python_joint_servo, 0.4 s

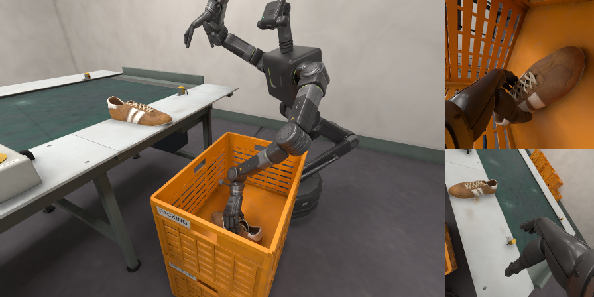R joints 138 27 -68 95 -98 111 -111, 531 -96 1047, 0 0 -100, 100 -10 0, 96, tips 15 -12 123, 21 106 124, 4 106 125, -13 107 122, -28 104 102. L joints 70 40 -105 71 24 -71 97, 505 409 362, -27 37 -89, -81 -59 0, 73, tips 15 -2 124, 20 -91 125, 4 -89 125, -13 -85 122, -28 -85 109. Torso joints 87. Camera 746 969 1113, -26 -82 -51, -96 29 0
right.servo_j([2.403, 0.472, -1.195, 1.653, -1.713, 1.936, -1.934])
right.gripper.move(0.096)
right.move_thumb(0.015, -0.012, 0.123)
right.move_index(0.021, 0.106, 0.124)
right.move_middle(0.004, 0.106, 0.125)
right.move_ring(-0.013, 0.107, 0.122)
right.move_little(-0.028, 0.104, 0.102)
left.servo_j([1.229, 0.697, -1.837, 1.240, 0.424, -1.237, 1.688])
left.gripper.move(0.073)
left.move_thumb(0.015, -0.002, 0.124)
left.move_index(0.020, -0.091, 0.125)
left.move_middle(0.004, -0.089, 0.125)
left.move_ring(-0.013, -0.085, 0.122)
left.move_little(-0.028, -0.085, 0.109)
torso.move(0.087)

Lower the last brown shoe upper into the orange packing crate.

right.servo_j([2.405, 0.472, -1.194, 1.652, -1.712, 1.937, -1.934])
left.servo_j([1.345, 0.834, -1.820, 1.506, 0.462, -1.381, 1.640])
left.gripper.move(0.096)
left.move_thumb(0.015, 0.011, 0.123)
left.move_index(0.020, -0.102, 0.125)
left.move_middle(0.003, -0.104, 0.125)
left.move_ring(-0.013, -0.101, 0.122)
left.move_little(-0.028, -0.103, 0.103)
